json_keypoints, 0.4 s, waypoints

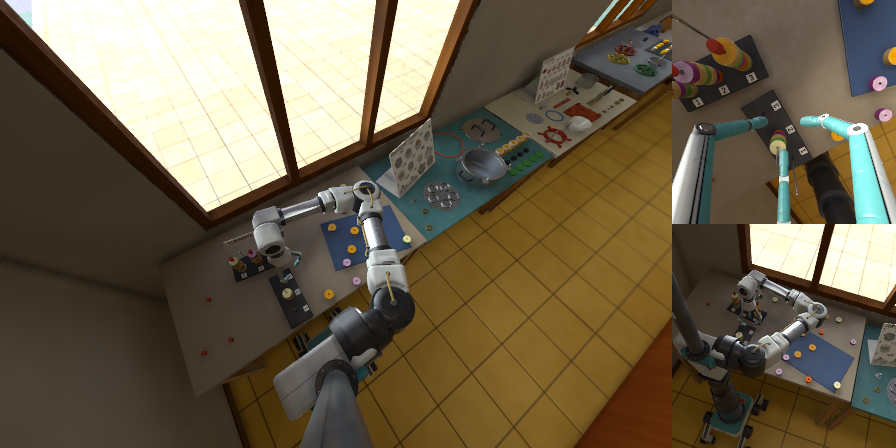R 387 -25 176, -1 -1 -100, -88 -47 1, 58, tips 0 -35 199, 30 17 199, -31 18 199. Base. Camera 43 -33 1093, 39 -27 -88, -55 -83 1
{"arm": {"points": [388.2, -24.4, 296.4, 421.6, -7.0, 176.0, 352.9, -43.4, 176.9], "thumb": [0.0, -35.3, 199.2], "index": [30.4, 17.4, 199.1], "middle": [-30.8, 17.7, 199.4]}, "base": [0.0, 0.0, 0.000]}

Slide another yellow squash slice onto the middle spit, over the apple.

{"arm": {"points": [383.3, -28.4, 298.1, 417.7, -10.1, 178.1, 348.6, -46.7, 178.1], "thumb": [0.0, -35.1, 199.2], "index": [30.4, 17.3, 199.0], "middle": [-30.3, 17.4, 199.4]}, "base": [-75.0, -48.8, -0.005]}
